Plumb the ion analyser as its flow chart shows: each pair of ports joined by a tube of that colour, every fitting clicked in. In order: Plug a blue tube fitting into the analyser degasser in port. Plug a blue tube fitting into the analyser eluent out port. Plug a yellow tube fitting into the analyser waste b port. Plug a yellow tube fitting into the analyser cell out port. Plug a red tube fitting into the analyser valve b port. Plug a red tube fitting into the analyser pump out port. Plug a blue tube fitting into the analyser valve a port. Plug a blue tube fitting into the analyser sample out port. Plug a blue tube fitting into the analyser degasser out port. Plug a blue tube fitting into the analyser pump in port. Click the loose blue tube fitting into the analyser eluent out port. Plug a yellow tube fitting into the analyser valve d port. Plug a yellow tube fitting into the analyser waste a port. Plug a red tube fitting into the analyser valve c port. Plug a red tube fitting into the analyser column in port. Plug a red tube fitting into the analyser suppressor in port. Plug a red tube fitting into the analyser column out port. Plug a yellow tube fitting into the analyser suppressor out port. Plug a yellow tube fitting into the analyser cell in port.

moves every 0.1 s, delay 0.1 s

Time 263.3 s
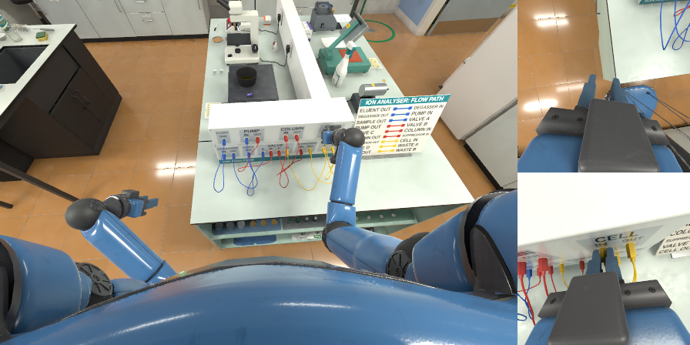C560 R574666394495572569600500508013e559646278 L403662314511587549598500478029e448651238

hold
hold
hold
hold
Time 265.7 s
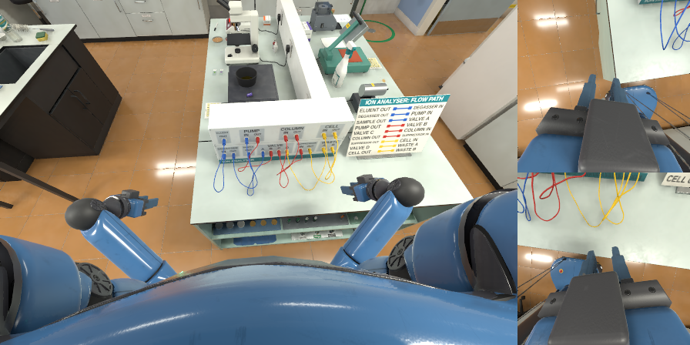C560 R582662327482587546593500537031e550651246 L403662315511587549598500478029e448651238

hold
hold
hold
hold
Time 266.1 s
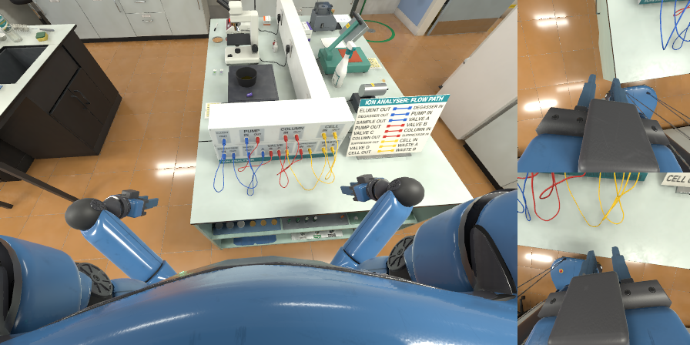C560 R582662327482587546593500537031e550651246 L403662315511587549598500478029e448651238

hold
hold
hold
hold
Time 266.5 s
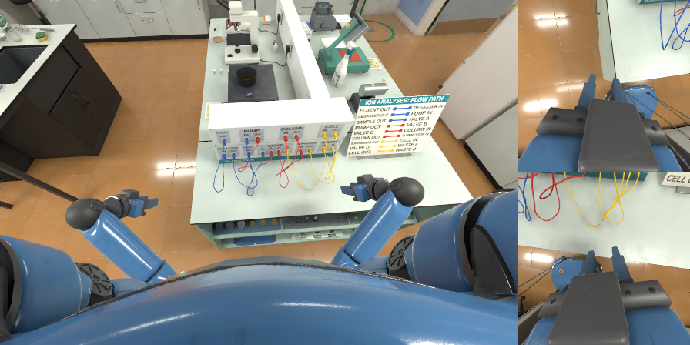C560 R582662327482587546593500537031e550651246 L403662315511587549598500478029e448651238

done
